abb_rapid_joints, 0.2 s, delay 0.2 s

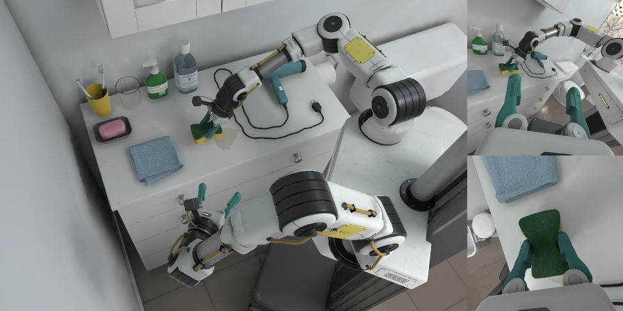R joints 47 86 65 96 86 -36 11, 555 -108 75, 36 31 -88, 65 -76 0, 35. L joints 34 39 2 110 -121 -98 -146, 395 193 286, 3 -99 -13, -99 -5 13, 72. Torso joints 776. Camera 269 571 1103, 14 -51 -85, -93 -36 6
T_ROB_R: MoveAbsJ [46.6,85.7,64.6,96.0,85.8,-36.3,11.1], vmax, fine, tool0;
T_ROB_R: g_MoveTo 35.5;
T_ROB_L: MoveAbsJ [33.6,39.0,1.6,110.4,-120.7,-97.6,-145.6], vmax, fine, tool0;
T_ROB_L: g_MoveTo 72.0;
Set_torso [775.8];

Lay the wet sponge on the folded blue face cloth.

T_ROB_R: MoveAbsJ [29.4,88.1,66.3,79.7,83.4,-40.9,26.2], vmax, fine, tool0;
T_ROB_R: g_MoveTo 34.0;
T_ROB_L: MoveAbsJ [33.6,39.0,1.6,110.4,-120.7,-97.6,-145.5], vmax, fine, tool0;
